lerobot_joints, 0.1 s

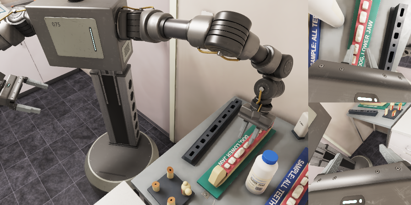R joints 62 41 -50 129 -65 23 -101, 355 -70 252, -32 79 -52, 95 28 -15, 110. L joints 112 49 113 87 70 12 -79, 292 699 99, 28 -17 -94, -58 -82 -3, 31. Torso joints 756. Base. Camera 874 498 764, -72 -18 -66, -20 98 -5
{"right_j1.pos": 61.8, "right_j2.pos": 41.4, "right_j3.pos": -50.2, "right_j4.pos": 128.7, "right_j5.pos": -65.4, "right_j6.pos": 23.3, "right_j7.pos": -100.5, "right_grip.pos": 100, "left_j1.pos": 112.3, "left_j2.pos": 48.5, "left_j3.pos": 113.1, "left_j4.pos": 87.1, "left_j5.pos": 69.7, "left_j6.pos": 12.0, "left_j7.pos": -79.3, "left_grip.pos": 28, "t1.pos": 755.5, "forward.pos": 0.0, "left.pos": 0.0, "turn_left.pos": 0.0}

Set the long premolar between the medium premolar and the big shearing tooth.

{"right_j1.pos": 61.8, "right_j2.pos": 41.4, "right_j3.pos": -50.2, "right_j4.pos": 128.8, "right_j5.pos": -65.4, "right_j6.pos": 23.2, "right_j7.pos": -100.5, "right_grip.pos": 100, "left_j1.pos": 118.1, "left_j2.pos": 42.5, "left_j3.pos": 107.1, "left_j4.pos": 99.3, "left_j5.pos": 68.1, "left_j6.pos": 9.2, "left_j7.pos": -85.8, "left_grip.pos": 63, "t1.pos": 755.8, "forward.pos": 0.0, "left.pos": 0.0, "turn_left.pos": 0.0}
